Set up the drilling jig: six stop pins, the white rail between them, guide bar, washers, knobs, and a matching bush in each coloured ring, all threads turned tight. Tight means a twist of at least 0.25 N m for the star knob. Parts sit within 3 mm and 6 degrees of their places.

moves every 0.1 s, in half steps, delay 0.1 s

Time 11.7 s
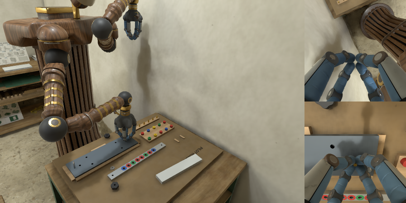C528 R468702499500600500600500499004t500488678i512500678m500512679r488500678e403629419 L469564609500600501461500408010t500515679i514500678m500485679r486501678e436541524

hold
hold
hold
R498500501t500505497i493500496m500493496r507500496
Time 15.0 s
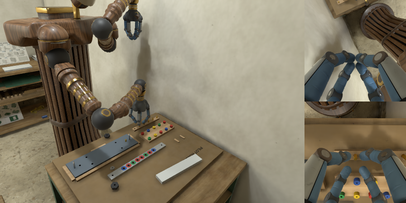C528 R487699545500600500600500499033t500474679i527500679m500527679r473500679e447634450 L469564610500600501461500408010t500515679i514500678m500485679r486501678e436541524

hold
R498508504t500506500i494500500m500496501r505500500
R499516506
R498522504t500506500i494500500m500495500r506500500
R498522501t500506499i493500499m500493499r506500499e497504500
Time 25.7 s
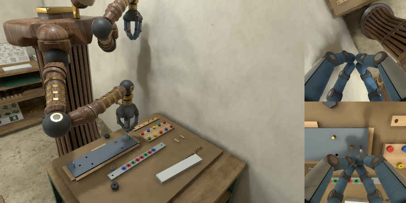C528 R469684494500600500600500499004t500489679i512500679m500512679r488500679e399621415 L469564609500600500461500408010t500515679i514500678m500485679r486501678e436540524

R472544441e425504485
R485548469e458512496
R494536492
R498514501
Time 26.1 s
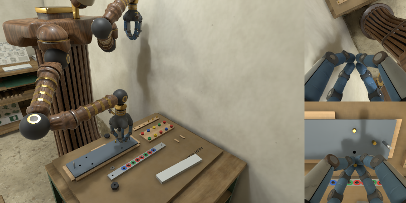C528 R464693484500600501600500499004t500489679i512500679m500512679r488500679e389622413 L469564609500600501461500408010t500515679i514500678m500485679r486501678e436541524

R501502504
hold
hold
R498504504
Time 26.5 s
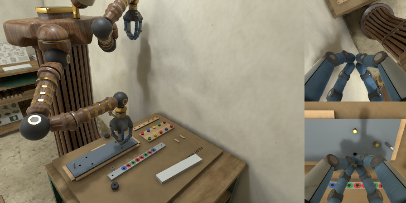C528 R464695483500600500600500499004t500489679i512500679m500512679r488500679e388623413 L470564610500600501461500408010t500515679i514500678m500485679r486501678e436541524

R498512504
R500518503
R500522503
R498520501
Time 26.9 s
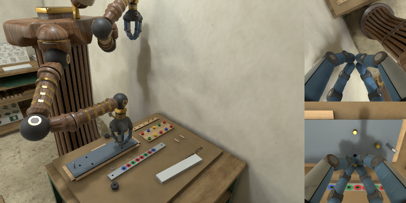C528 R464697484500600500600500498004t500489679i512500679m500512679r488500679e388624414 L469564609500600501461500408010t500515679i514500678m500485679r486501678e436541524

R498514501
R500512503
R498514504
R498510504
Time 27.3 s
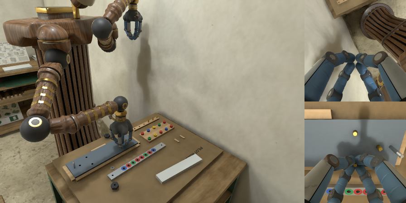C528 R464702483500600500600500498004t500489679i512500679m500512679r488500679e387626414 L469564610500600501461500408010t500515679i514500678m500485679r486501678e436541524

hold
hold
hold
hold
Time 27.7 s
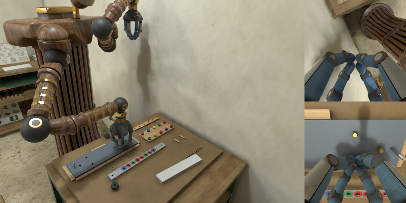C528 R464703484500600500600500498004t500489679i512500679m500512679r488500679e387627415 L469564610500600501461500408010t500515679i514500678m500485679r486501678e436541524

R500500503t500507496i489500494m500489494r511500494
R500502503t500503499i496500498m500496498r504500498
R500502503t500499500i501500500m500501500r499500500
R500498503t500499500i501500500m500501500r499500500
R500482503t500498499i502500499m500502499r498500499
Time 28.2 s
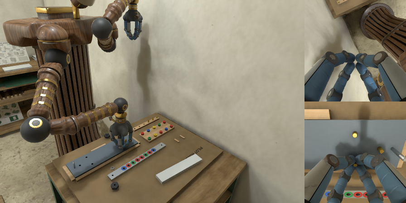C528 R464704484500600500600500498007t500487679i513500679m500514679r486500679e387627415 L469564610500600501461500408010t500515679i514500678m500485679r486501678e436541524

R500466503t500498499i502500499m500502499r498500499
R501456509t500494500i506500500m500505500r494500500
R506448518t500489500i511500500m500511500r489500500e522480493
R518448541t500489500i511500500m500510500r489500500e554484503
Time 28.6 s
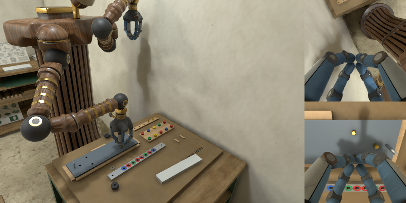C528 R465694485500600500600500498019t500481679i519500679m500519678r481500678e390624414 L469564610500600501461500408010t500515679i514500678m500485679r486501678e436541524

R532452568t500493500e583496516
R541468584m500504501r496500501e597510528
R543484590e603514539
R543492593e600516546
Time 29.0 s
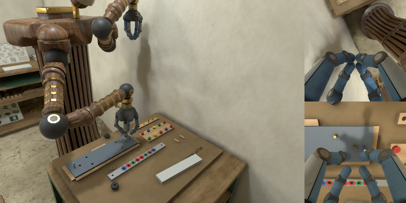C528 R474687502500600500600500498033t500474679i526500678m500526679r473500679e411624420 L470565610500600501461500408010t500515679i514500678m500485679r486501678e436541524

R542496591e594516550
R543498590e589512554
R543500590e585512559
R543500590e580510563
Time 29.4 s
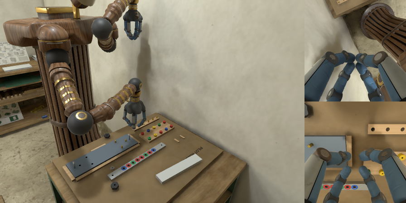C528 R482687519499600500600501498033t500474679i526500678m500527679r473500679e428626429 L469564610500600501461500408010t500515679i514500678m500485679r486501678e436541524

R543500593e576508566
R544498591e572504569
R543498590e568502569
R543500590e563500573
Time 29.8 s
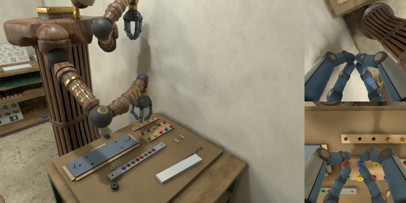C528 R492687539499600499600501498033t500474679i526500678m500527679r473500679e446628445 L470565610500600501461500408010t500515679i514500678m500485679r486501678e436541524

R542504588e556500573
R539524581e543510570
R531544566e527518557
R518550539e509520533
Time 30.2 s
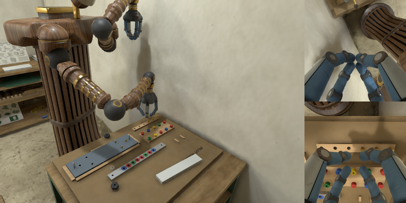C528 R502692560499600499600501498033t500474679i526500678m500527679r473500679e461629466 L470565610500600501461500408010t500515679i514500678m500485679r486501678e436541524

R508546514e495520511
R501528502
hold
hold
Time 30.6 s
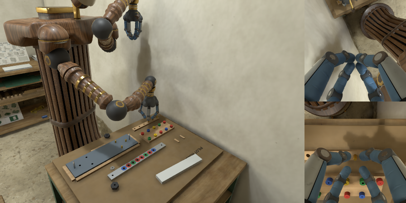C528 R503699561500600500600500498033t500474679i526500678m500527679r473500679e461632468 L470564610500600501461500408010t500515679i514500678m500485679r486501678e436541524

hold
R498508501t500502500i498500500m500497500r503500500
R500518500t500505500i496500500m500495500r505500500
R500524500502500499500m500494500r506500500
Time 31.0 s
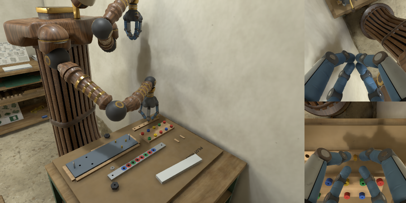C528 R504701561500600500600500498029t500476679i525500679m500525679r475500679e460633467 L470564610500600500461500408010t500515679i514500678m500485679r486501678e436541524

R498526501t500505500i496500500m500494499r506500499
R497518502t500505500i496500500m500494499r506500499
R498508501t500505500i496500500m500495500r505500500
R498504501t500505500i495500500m500496500r504500500
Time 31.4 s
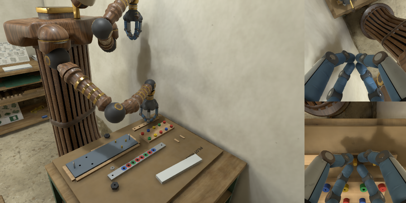C528 R504705561500600501600500498017t500481679i521500679m500518679r481500679e459635467 L470564610500600500461500408010t500515679i514500678m500485679r486501678e436541524

Rt500505500i495500500m500495500r505500500
Rt500505500i495500500m500495500r505500500
Rt500505500i495500500m500495500r505500500
Rt500501500i495500500m500499500r505500500
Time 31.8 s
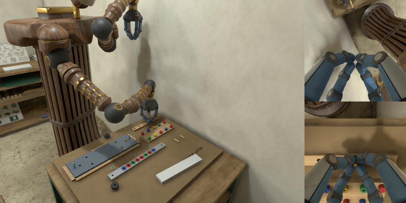C528 R504706561500600501600500498007t500487679i516500679m500514679r486500679e459636467 L470564610500600500461500408010t500515679i514500678m500485679r486501678e436541524

R498498501t500500499i495500500r501500499
Ri494500499
R498496501t500506497i494500496m500492496r507500496
R498482501t500509496i491500494m500488494r513500494
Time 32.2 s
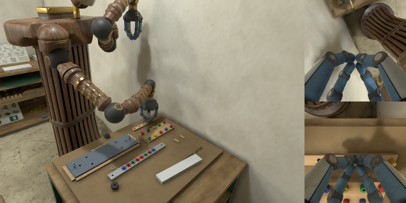C528 R504705561500600501600500498008t500487679i512500680m500514680r486500680e459636467 L470564610500600500461500408010t500515679i514500678m500485679r486501678e436541524

R496468498t500509496i491500493m500487493r514500493e508482494
R485456483500502500500i490500494e499480478
R473450463500504500500e485482459
R458454442500506500500m499487493r513500493
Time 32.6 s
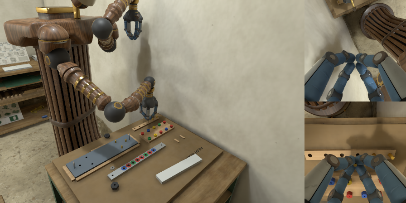C528 R501696557501600501600499497005t500489679i512500679m500513679r487500679e458632462 L470565610499600500461500408010t500515679i514500678m500485679r486501678e436541524

R445458428498508501500t500509495i488500493m499485492r515500492
R442458421498508501500t500510495i486501492m499484491r516500491e447492427
R442460421498508501500t500510494m499483490r517500490e451464419
R442462421498508501500e454444417
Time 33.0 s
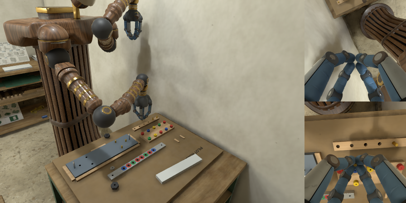C528 R488687540501600501600499491004t500489679i512500678m500513679r488500679e446628445 L469564609500600500461500408010t500515679i514500678m500485679r486501678e436541524

R445462424500508503500e446458426
R454468440500506503500e447478445
R467478458500504503500e461486464
R482488479
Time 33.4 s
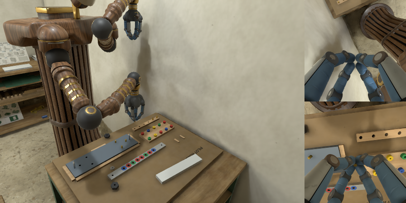C528 R478680526501600501599499486004t500489679i512500678m500513679r488500679e435622432 L469564609500600500461500408010t500515679i514500678m500485679r486501678e436541524

Rt500508496i488500493m499486492r514500492
Rt500507496i490500494m499487493r513500493
R500500503498502501500m499488493
Rt500507496
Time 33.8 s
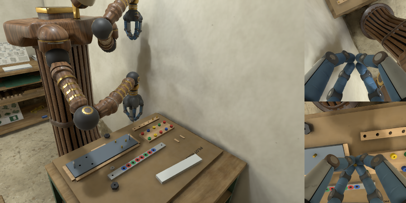C528 R478680525500600501599500486004t500489679i512500679m500513679r488500679e435621431 L470564610500600500461500408010t500515679i514500678m500485679r486501678e436541524

hold
B500500499
B500500489
B500500472
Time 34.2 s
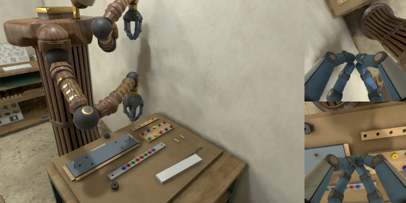C528 R478680524500600500599500485004t500488679i512500679m500513679r488500679e434621431 L470564609500600501461500408010t500515679i514500678m500485679r486501678e436541524

B500500457
B500500449
B500500450
B500500460
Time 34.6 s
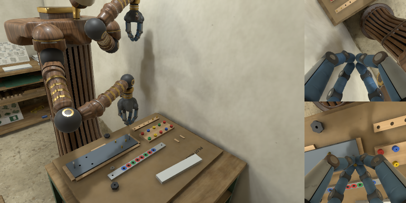C528 R469680511500600500596500472004t500488679i512500679m500513679r488500679e417621426 L473564596500600501449500414010t500514679i514500678m500485679r486501678e429541518

B500500477
hold
hold
hold
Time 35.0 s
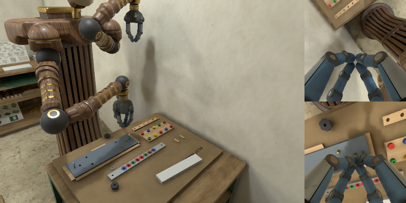C528 R465680506500600501594500466004t500488679i512500679m500513679r488500679e404622423 L473564591500600501444500417010t500514679i514500678m500485679r486501678e424541514

hold
hold
hold
hold
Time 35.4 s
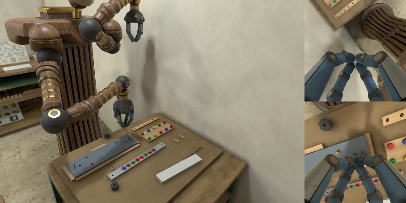C528 R465680506500600500594500466004t500488679i512500679m500513679r488500679e404621423 L473564591500600501444500417010t500514679i514500678m500485679r486501678e424541514

hold
hold
R483504487500502500500
R462510468500504500500
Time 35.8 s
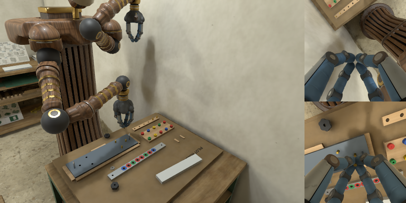C528 R465680506500600500594500466004t500488679i512500679m500513679r488500679e404621423 L474564591500600501444500417010t500514679i514500678m500485679r486501678e424541514

R445514451500506500500i491501495m498488493r514499492
R434518440500508500500e396502469
R428518436498508501500i490501495m498487493e389494470
R428518436498508501500e385492478
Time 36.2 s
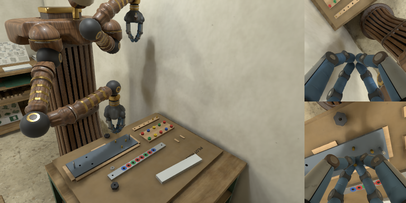C528 R450685492500600500592500461004t500488679i512500679m500513679r488500679e380622416 L473564591500600501444500417010t500514679i514500678m500485679r486501678e424541514

R431520436498508501500t499508496i489500494m498486492r515500491e381490483
R430520437498508501500t499507496i491500494m498488493r514500492e379486490
R430520437498508501500e379484497
R428520436500508503500t499508496i489501494m498486492r515500491e378480502
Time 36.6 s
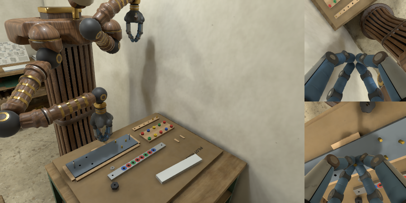C528 R434689477501600500589499455004t500488679i512500678m500513679r488500679e352620414 L474564591500600501444500417010t500514679i514500678m500485679r486501678e424540514

R430520435498508501500t499507497i491501495m498488493r514500492e379478511
R434518440500508500500e390476519
R446514453500506500500
R461508467498504501500t499507496
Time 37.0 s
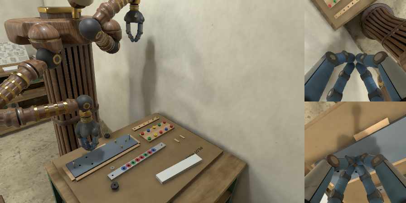C528 R421694464500600500587500450004t500488679i512500679m500513679r488500679e331616416 L473564591500600501444500417010t500514679i514500678m500485679r486501678e424540514

R480502483t499507496i490500495m498487493
R495500496
hold
hold
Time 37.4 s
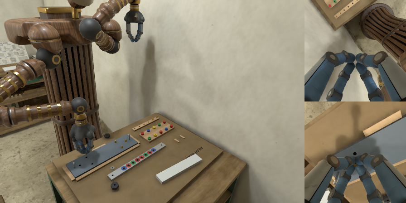C528 R417694461500600500586500449004t500489679i512500679m500513679r488500679e323614418 L474564591500600501444500417010t500514679i514500678m500485679r486501678e424541514

R498504504
R497512502
R498520501
R500524503
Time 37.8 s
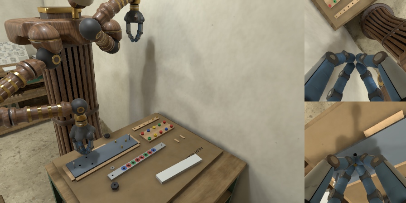C528 R417697461500600500586500449004t500489679i512500679m500513679r488500679e323615419 L473564591500600501444500417010t500514679i514500678m500485679r486501678e424541514

R500520503
R500512503
R500512503
R500516503
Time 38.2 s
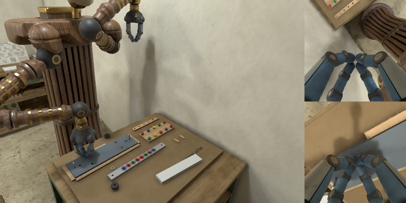C528 R417701461500600500586500449004t500489679i512500679m500513679r488500679e323617419 L474564591500600501444500417010t500514679i514500678m500485679r486501678e424541514

R500510503
hold
hold
R500500503t500503498i495500497m499494497r507500496
R500502503t500501500i499500500m500499500r501500500
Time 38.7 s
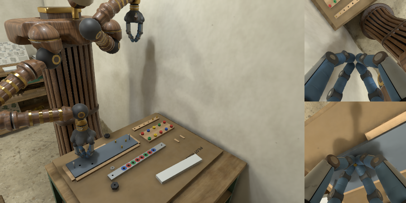C528 R417703461500600500586500449005t500488679i512500679m500513679r488500679e323618420 L474564591500600501444500417010t500514679i514500678m500485679r486501678e424541514

R500502503t500499500i501500500m500501500r499500500
R500498503t500499500i502500500m500502500r499500500
R500482503t500498499i502500499m500502499r498500499
R504466505t500497499i503500499m500503499r498500499
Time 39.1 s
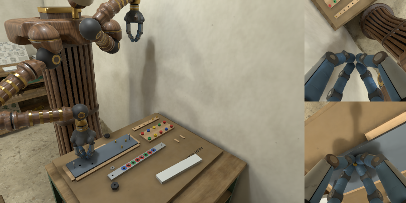C528 R417703461500600500586500449009t500487680i514500679m500515680r486500680e323618420 L474564591500600501444500417010t500514679i514500678m500485679r486501678e424541514

R516460518t500492500i508500500m500507500r492500500
R535460534500496500500t500488500i513500500m500512500r488500500
R556468553500494500500i510500501m500510500e595510478
R574478567500492500500m500506500e621522479
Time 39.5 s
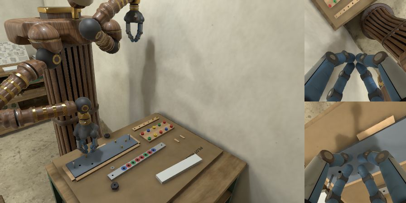C528 R422695466500600500587500451026t500477679i523500678m500523679r477500679e329617417 L473564591500600501444500417010t500514679i514500678m500485679r486501678e424541514

R580484573500492500500e633528489
R580486575500492500500e632528498
R577486575500492500500e631524506
R577486575500492500500e627520514
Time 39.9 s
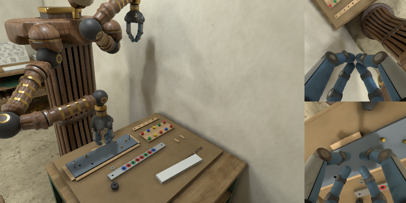C528 R440691482499600500590500456033t500474679i526500679m500526679r473500679e358623414 L474565591500600501444500417010t500514679i514500678m500485679r486501678e424541514

R579486574500492497500e623516522
R579486574500492497500e616512527
R577486572500492500500e616508534
R576486571499494498500e610502539
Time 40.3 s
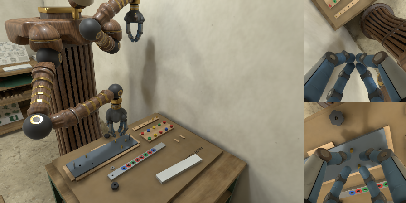C528 R458688498499600500592501462033t500473679i526500679m500526679r473500679e387626419 L474564591500600501444500417010t500514679i514500678m500485679r486501678e424541514

R561488560500494497500e585498535
R543490543
R523494521
hold
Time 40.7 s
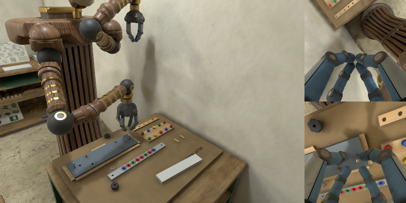C528 R471686509499600500594500465033t500473679i526500679m500526679r473500679e408626427 L474565591500600501444500417010t500514679i514500678m500485679r486501678e424541514

R498500501
hold
R500498503500498500500 B500500501
B500500511
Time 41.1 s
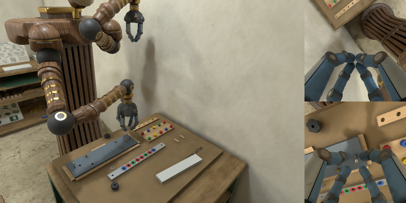C528 R470686509500600500594500465033t500473679i526500679m500526679r473500679e408626427 L473564591500600501444500417010t500514679i514500678m500485679r486501678e424541514

B500500528
B500500544
B500500553
B500500553
